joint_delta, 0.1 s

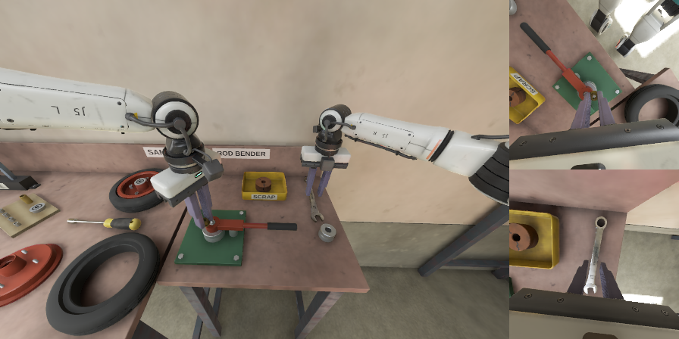R joints 91 43 -91 78 -89 90 -131, 547 -279 39, 0 0 -100, -23 -97 0, 29. L joints 121 21 -115 100 -63 74 116, 434 73 105, 0 0 -100, -74 67 0, 16. Torso joints 290. Base. Camera 156 -13 453, 79 -12 -60, -15 -99 0

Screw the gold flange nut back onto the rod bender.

L509476480467523490667484 B500500500
